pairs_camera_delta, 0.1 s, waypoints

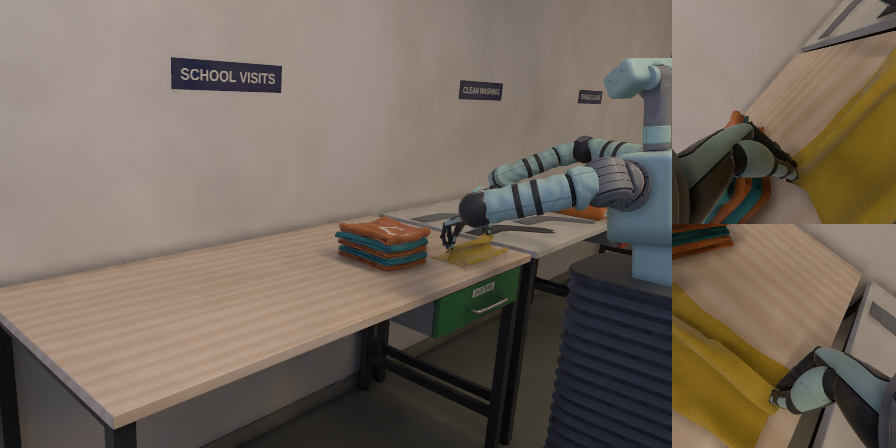R 533 31 2019, 13 96 -24, -65 27 71, 0, tips 13 34 104, 15 42 105, 2 38 106. L 368 68 1838, -10 95 29, 70 27 -66, 0, tips 12 -34 106, 17 -44 106, 4 -42 106. Base. Camera 1336, 5 -97 -24

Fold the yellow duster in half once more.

R: position x=+11 y=-14 z=-12 rotation rx=+1.4 ry=-0.3 rz=+1.5 thumb thumb_x=+2 thumb_y=+17 thumb_z=-7 index index_x=+2 index_y=-12 index_z=-5 middle middle_x=+2 middle_y=-6 middle_z=-4 | L: position x=+9 y=-12 z=-13 rotation rx=+0.5 ry=+0.0 rz=+1.4 thumb thumb_x=+3 thumb_y=-24 thumb_z=-8 index index_x=-1 index_y=+13 index_z=-5 middle middle_x=+0 middle_y=+6 middle_z=-3 | base forward=+1 left=+0 turn_left=+0.0
